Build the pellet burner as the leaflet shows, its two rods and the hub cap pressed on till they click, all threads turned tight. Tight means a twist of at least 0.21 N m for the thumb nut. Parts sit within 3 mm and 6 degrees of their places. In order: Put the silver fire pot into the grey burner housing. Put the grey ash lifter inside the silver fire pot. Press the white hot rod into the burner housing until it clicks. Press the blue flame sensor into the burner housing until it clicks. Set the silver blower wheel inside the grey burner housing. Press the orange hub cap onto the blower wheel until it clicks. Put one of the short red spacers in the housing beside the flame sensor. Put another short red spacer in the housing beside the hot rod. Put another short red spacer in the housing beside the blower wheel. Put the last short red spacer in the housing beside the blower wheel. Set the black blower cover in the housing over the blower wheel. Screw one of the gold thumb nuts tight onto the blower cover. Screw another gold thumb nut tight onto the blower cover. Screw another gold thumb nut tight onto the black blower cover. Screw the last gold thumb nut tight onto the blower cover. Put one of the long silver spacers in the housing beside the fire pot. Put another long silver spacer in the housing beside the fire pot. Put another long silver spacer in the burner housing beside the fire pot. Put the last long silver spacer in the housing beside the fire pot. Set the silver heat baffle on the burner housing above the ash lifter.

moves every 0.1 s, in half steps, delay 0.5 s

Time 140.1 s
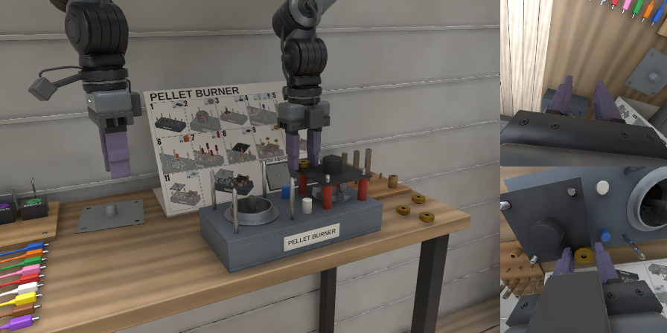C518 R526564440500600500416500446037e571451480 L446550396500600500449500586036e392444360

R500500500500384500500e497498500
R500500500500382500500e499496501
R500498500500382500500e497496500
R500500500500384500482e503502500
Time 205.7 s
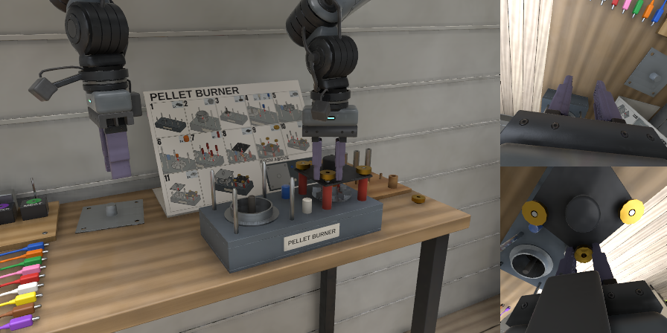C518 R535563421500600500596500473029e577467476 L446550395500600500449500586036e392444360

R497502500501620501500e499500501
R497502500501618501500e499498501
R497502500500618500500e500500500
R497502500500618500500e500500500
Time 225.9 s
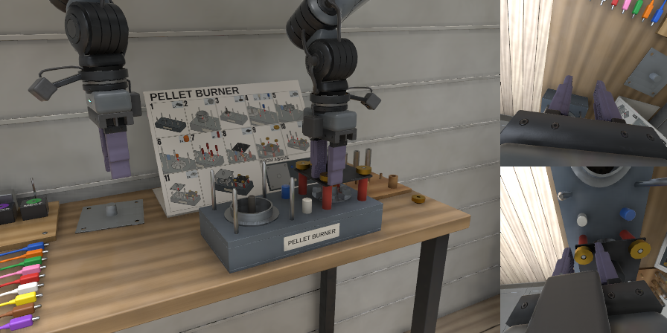C518 R535564421500600500451500587037e575466476 L446550396500600500449500586036e392444360

R500500500500384500500e500500500
R499500501500384500500e503502500
R500500500500384500500e507504502
R499500501500384500500
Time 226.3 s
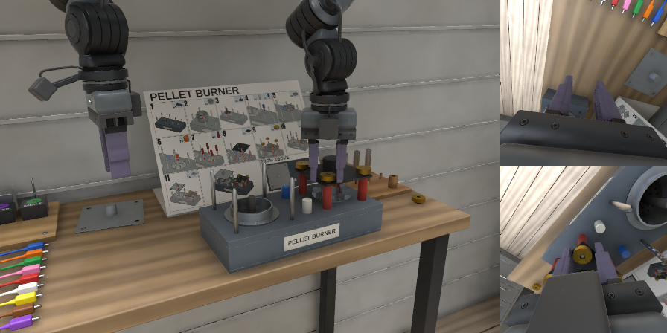C518 R535564421500600500400500505037e569459477 L446550395500600500449500586036e392444360

R500500500500384500500e503502500
R500500500500384500500
R501500499500384500500e503502500
R499500501500384500500e506506500
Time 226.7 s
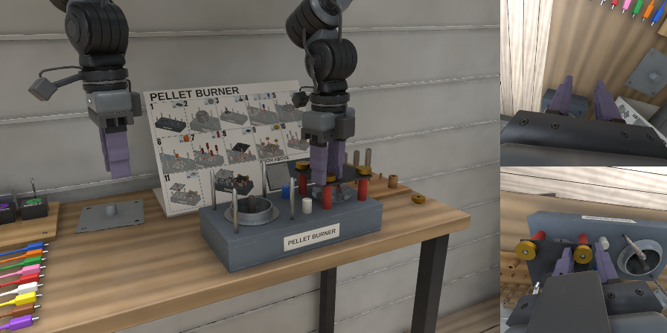C518 R535564421500600500425500434037e568458477 L446550396500600500449500586036e392444360

R501500499500384500500e506506500
R500500500500382500500e497498500
R500500500500382500500e501498501
R499500501500384500482
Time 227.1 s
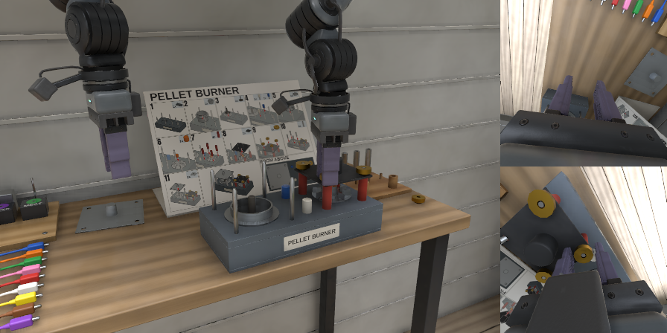C518 R535564421500600500503500400037e567458477 L446550395500600500449500586036e392444360

R500500500500384500500
R500500500500392500500
R500500500499432499500
hold
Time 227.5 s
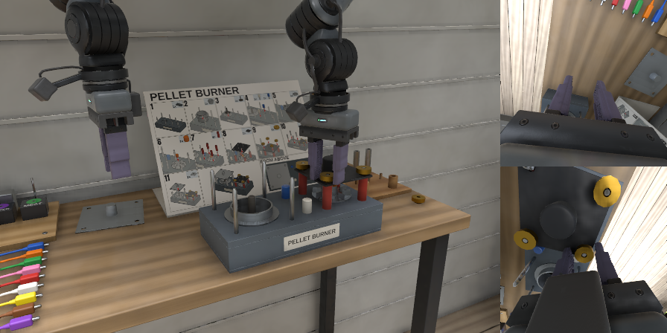C518 R535564421500600500586500449037e568459477 L446550395500600500449500586036e392444360

hold
hold
hold
hold
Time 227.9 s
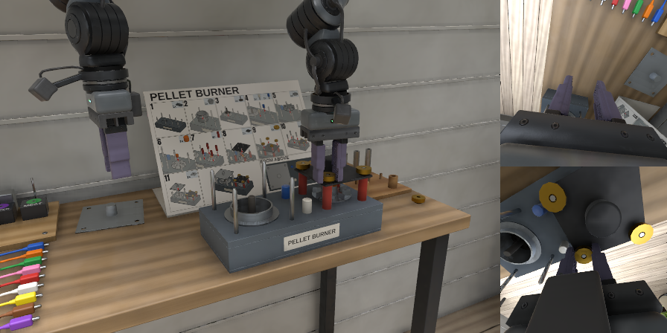C518 R535565421500600500596500527027e563454477 L447550396500600500449500586036e392444360

R496498498501548501500
R496498498501596501500
R496498498499612501500
R496498498499614501500
R496498498500614503500
R496498498501614501500
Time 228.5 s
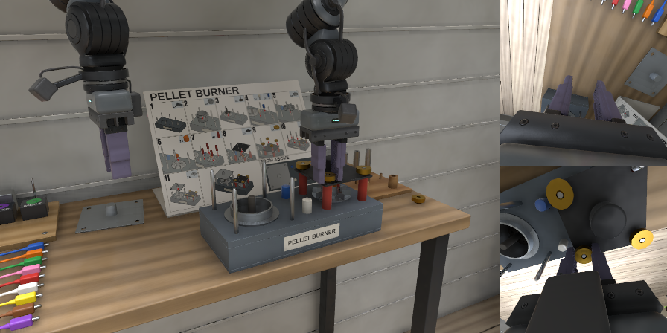C518 R535565421501600500596499527027e563454477 L446550396500600500449500586036e392444360

R496498498501614501500
R496498498500614503500
R496500498500614503500
R496500498501614501500e519524493
